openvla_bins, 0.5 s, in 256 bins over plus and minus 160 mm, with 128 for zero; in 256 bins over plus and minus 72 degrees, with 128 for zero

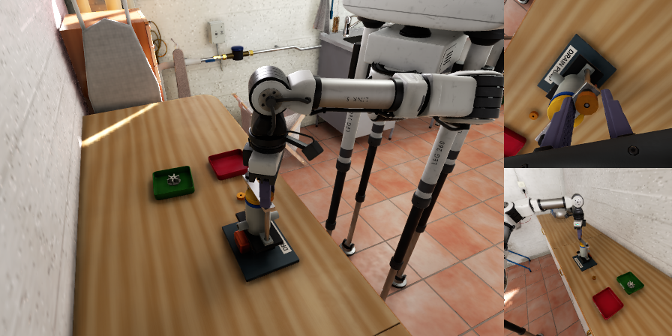R 32 55 632, 2 80 60, -24 58 -78, 33. Base. Camera 1561, -2 -80 -60

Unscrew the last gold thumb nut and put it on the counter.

128 127 128 129 192 175 78 128 128 128
